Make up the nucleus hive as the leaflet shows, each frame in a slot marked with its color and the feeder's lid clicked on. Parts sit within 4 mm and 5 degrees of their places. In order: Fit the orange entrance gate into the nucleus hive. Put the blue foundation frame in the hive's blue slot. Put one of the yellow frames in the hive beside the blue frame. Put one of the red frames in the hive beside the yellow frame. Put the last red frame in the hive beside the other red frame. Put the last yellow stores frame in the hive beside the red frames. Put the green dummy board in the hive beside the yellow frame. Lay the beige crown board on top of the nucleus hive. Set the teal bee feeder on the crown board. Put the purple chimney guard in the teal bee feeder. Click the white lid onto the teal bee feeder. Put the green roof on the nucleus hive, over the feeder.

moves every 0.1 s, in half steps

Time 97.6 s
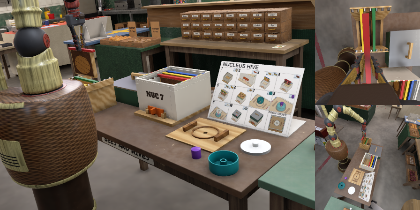C520 R386572708500600500574500568019e376447618

R607498469
R607498469
R606496467
R606496467
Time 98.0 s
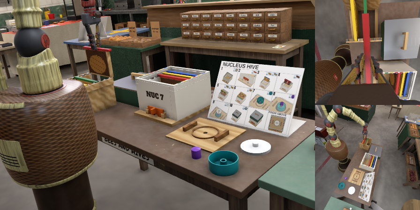C520 R409572702500600500574500568019e384446615

R607496469
R607498469
R607498469
R607496469
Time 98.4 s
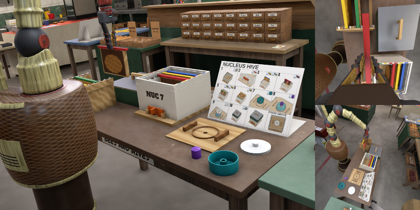C520 R432573695500600500574500568019e393447613

R607496469
R607496469
R607498469
R607496469
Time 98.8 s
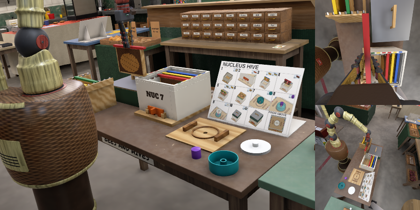C520 R455573689500600500574500568019e402449613

R606498467
R607496469
R607496469
R605496470
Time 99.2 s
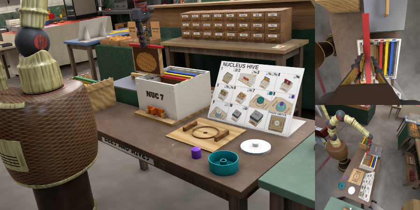C520 R478574682500600500574500568019e413453613

R598498472
R585498475
R567496479
R551496484
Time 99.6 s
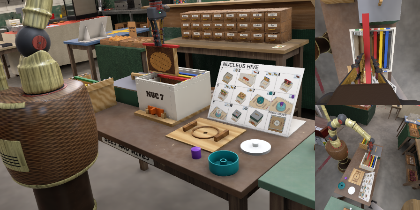C520 R496574678500600500574500568019e423458613

R535494489
R525494492
R516494495
R510496497
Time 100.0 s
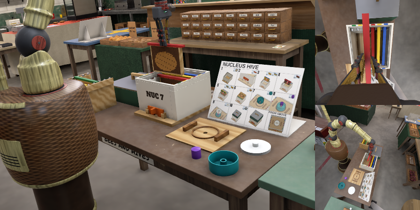C520 R501574676501600500574499568019e427460613

hold
hold
hold
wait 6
R495494499
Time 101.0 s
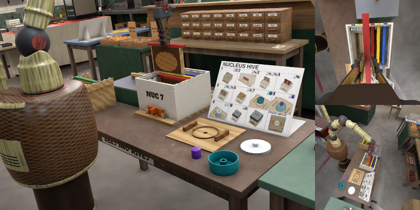C520 R502574676501600500574499568019e427460613

hold
hold
hold
R496510498
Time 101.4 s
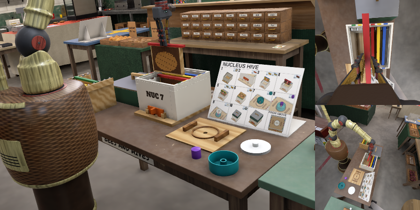C520 R502574676501600500574499568019e427460613

R498530497
R498558497
R499576498
R498592497
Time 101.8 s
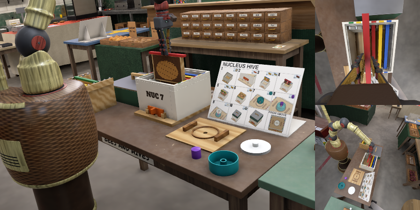C520 R502589676501600500574499568019e430465615

R499594498
R496590498
R496582498
R497566499
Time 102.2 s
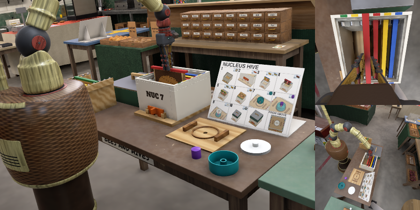C520 R502609676501600500574500568019e436474620

R497552499
R497536499
R497528499
R496522498
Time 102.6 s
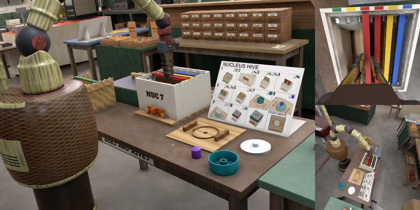C520 R502617676501600500574499568019e438480622

R496518498
R496514498
R497506502
R496500500
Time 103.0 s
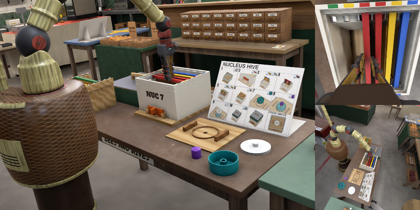C520 R502621676501600499574499567019e439482623

hold
R497498499
hold
R497500499501500502510
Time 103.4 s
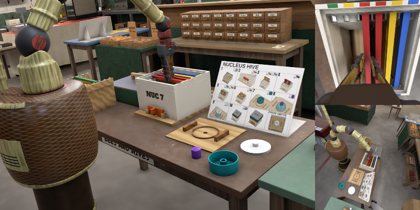C520 R502621676501600499574500568019e439482624

R497498499501500502505
hold
R497496499503500501500
R496494498
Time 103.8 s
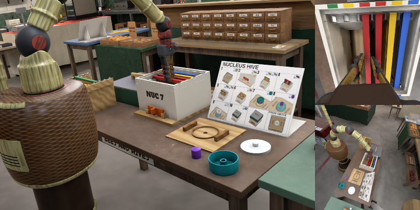C520 R502621676501600500574500568024e439482624

R496478498
R495460499501500502500
R481436504
R460426512
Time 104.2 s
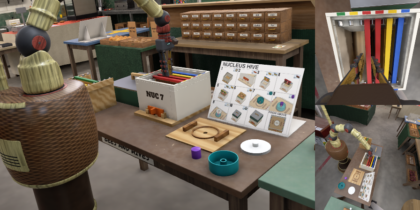C520 R499612676500600500574500567024e437477622

R432438522
R408462529
R398482532
R397488533
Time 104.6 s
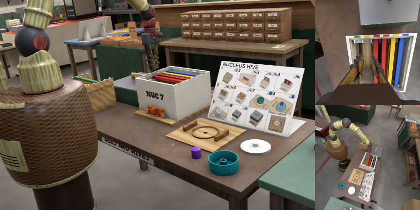C520 R480605683501600500574499567024e425468622

R396492532
R396492532
R397494531
R398494532
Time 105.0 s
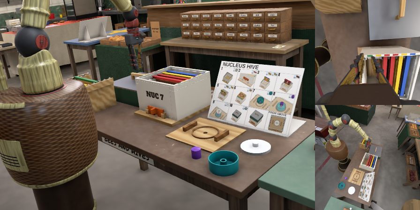C520 R458604690501600500574499567024e414464625

R398498532
R398500532
R397502531
R399502530
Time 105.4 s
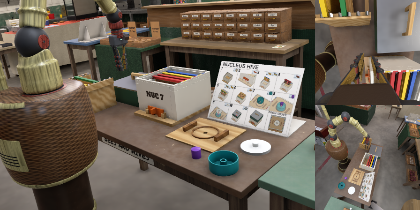C520 R438605697501600500574499567024e403462628

R400504531
R400506531
R400508531
R400508531
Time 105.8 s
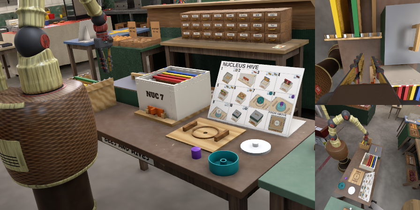C520 R414607705501600500574499567024e393462632

R400510531
R402512530
R402514530
R400514531
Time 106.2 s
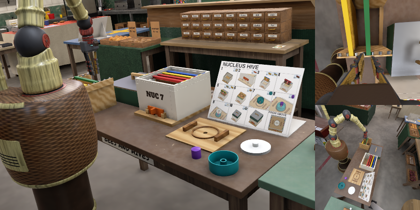C520 R392610713501600500574499567024e383465637

R400516531
R403516529
R413514526
R424512524
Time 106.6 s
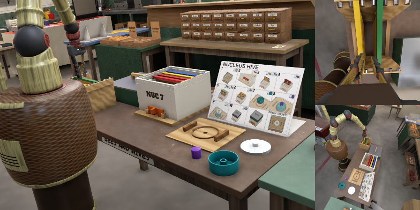C520 R372614719501600500574499567024e372469643

R440510520
R454508513
R467504508
R477502504
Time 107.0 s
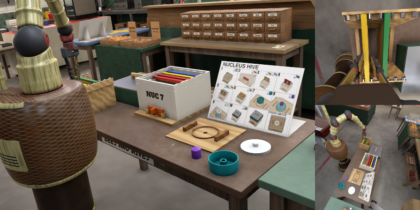C520 R362617722501600500574500568024e367473646

R483500503
R489498502
R496496500
hold
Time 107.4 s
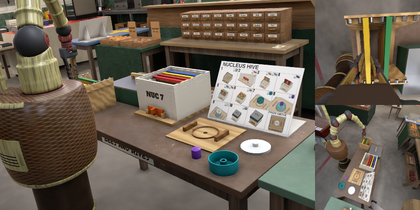C520 R360617723500600500574500568024e365473647

hold
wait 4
R502496496
R504496495
hold
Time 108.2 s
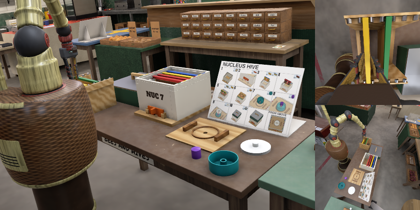C520 R360617723500600500574500568024e366473646

hold
hold
R499508498
R498520497499498498500
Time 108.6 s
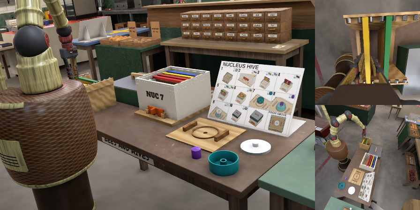C520 R360619723500600500574500568024e366474647

R500524496
R501518497500500500485
R501512497
R501506497
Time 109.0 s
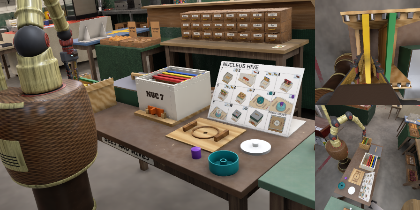C520 R360623723501600500573500568024e365477649

R501502497
R501498497
hold
hold
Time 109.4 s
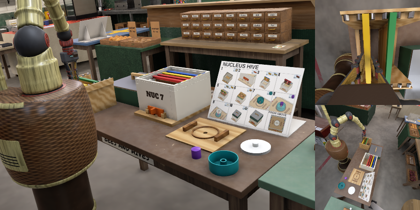C520 R360624723501600500573500568019e365477649

hold
hold
R501478497
R501458497
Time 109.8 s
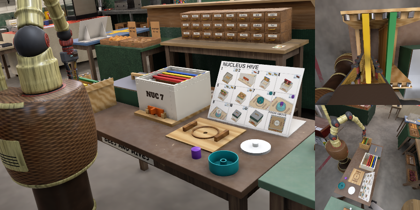C520 R360622723501600499573500568019e365477649

R502430499
R500410496
R500394496
R501384497
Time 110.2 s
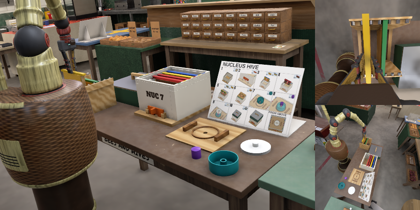C520 R360603723501600500573500568019e366467642

R501380497
R503380498
R513384495
R531394486
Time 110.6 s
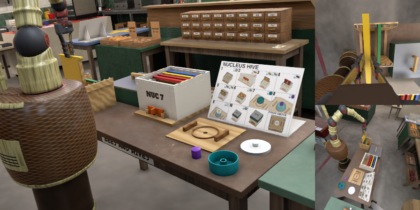C520 R362580722501600500573500568019e367456632

R563422472
R589452461
R604478457
R606488458
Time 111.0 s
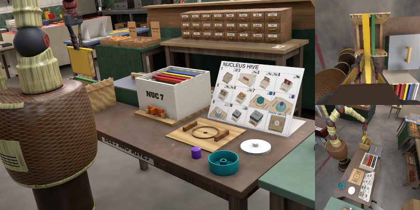C520 R381572715500600500573500568019e374450623

R604494457
R602496456
R603496455
R604496457
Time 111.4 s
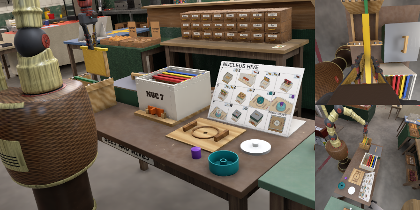C520 R404572706500600500573500568019e382447617

R604494457
R604496457
R604496457
R604496457
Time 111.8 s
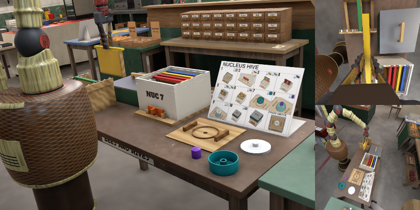C520 R426573697500600500573500568019e390447614

R604494457
R606494456
R607494457
R606496458
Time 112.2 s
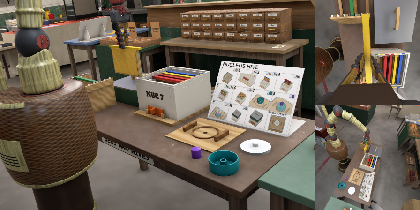C520 R449573688500600500573500568019e399448611

R606496458
R604496457
R604496457
R603496458
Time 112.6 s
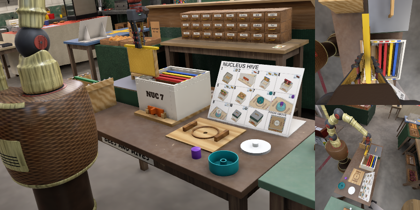C520 R472574679500600500573500568019e409450610

R595494460
R586494465
R569494471
R552494478
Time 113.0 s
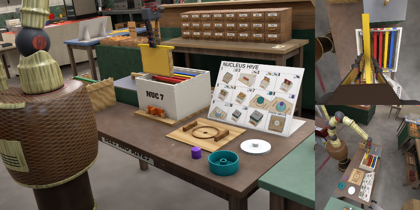C520 R489574672500600500573500568019e418453609

R535494484
R523494488
R517494493
R511492496
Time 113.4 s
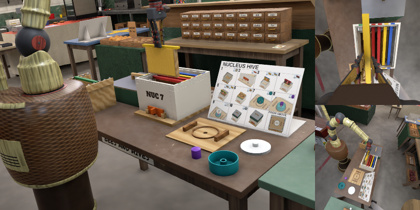C520 R495574669500600500573500568019e422455608

hold
hold
hold
hold
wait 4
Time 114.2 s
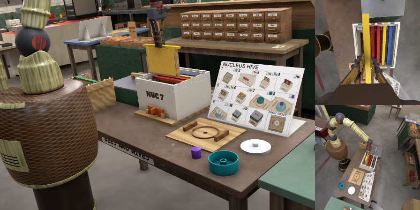C520 R495574669501600500573500568019e422455608

hold
R495492499
hold
R496494500
hold
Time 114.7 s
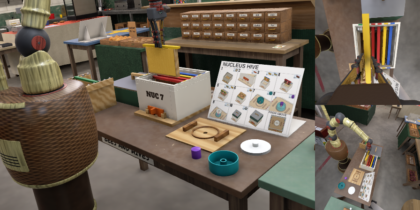C520 R495574670501600500573500568019e422455608

hold
R500508500
R501528502501502502500
R500556500
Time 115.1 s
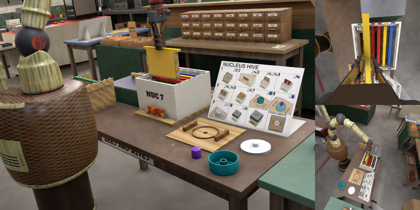C520 R495579670500600500574500567019e424457610

R500576500498500501500
R497588499
R497592499
R496588498
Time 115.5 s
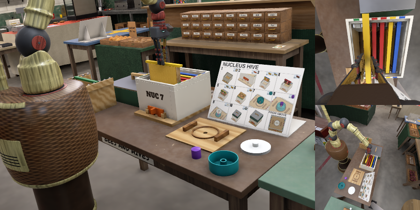C520 R495600670500600499574501567019e429465615

R496580498
R497566499
R497552499
R497536499
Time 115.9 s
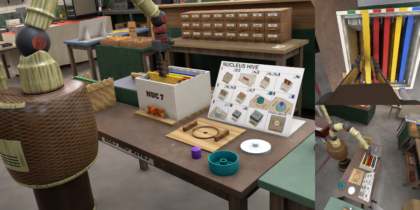C520 R495615670500600499574501568019e434474619

R496528498
R496520498
R499516498
R497512499
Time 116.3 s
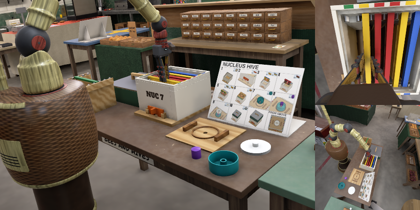C520 R495620670500600498574501567019e436477620

R497506502
hold
hold
hold
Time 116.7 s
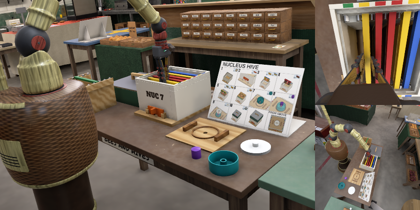C520 R495622670500600498574502567019e437478621

hold
R497494499
hold
R496494498
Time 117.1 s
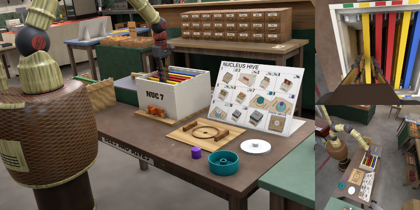C520 R495622670500600499574501567019e437478621

hold
hold
R496498498502500499510
R497498499502500499505
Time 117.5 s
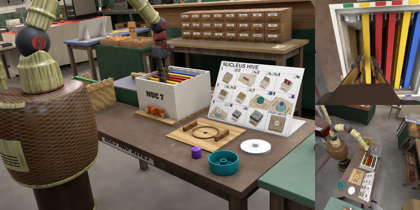C520 R495622670500600499574500568019e436478621

hold
R497498499
hold
hold
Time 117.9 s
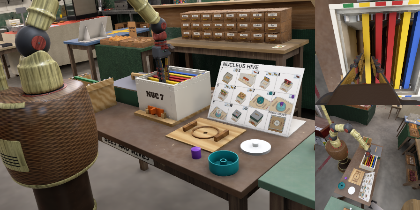C520 R495622670500600499574500568024e436478621

R496486498
R496470498
R489448504501498502500
R474430511
